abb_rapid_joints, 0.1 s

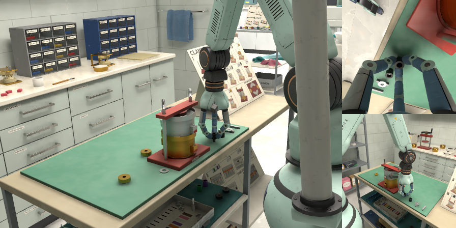R joints 22 21 128 7 24 -28, 336 -141 39, 1 0 -100, 100 0 1, 14, tips 0 -14 147, 13 8 147, -13 8 146. Torso joints 290. Base. Camera -246 839 499, 58 -75 -32, -80 -60 -4
MoveAbsJ [21.8,21.1,128.4,6.6,23.7,-27.9], vmax, fine, tool0;
g_MoveTo 14.0;
Set_thumb [0.0,-14.1,146.8];
Set_index [13.5,7.9,146.9];
Set_middle [-13.3,7.5,146.3];
Set_torso [289.5];
Set_base [0.0,0.0,0.0];

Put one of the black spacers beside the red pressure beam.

MoveAbsJ [22.1,15.4,127.7,5.3,30.2,-26.7], vmax, fine, tool0;
g_MoveTo 0.0;
Set_thumb [0.0,-4.1,141.9];
Set_index [1.0,0.2,140.1];
Set_middle [-2.9,1.7,141.0];
Set_base [-0.1,0.0,0.0];
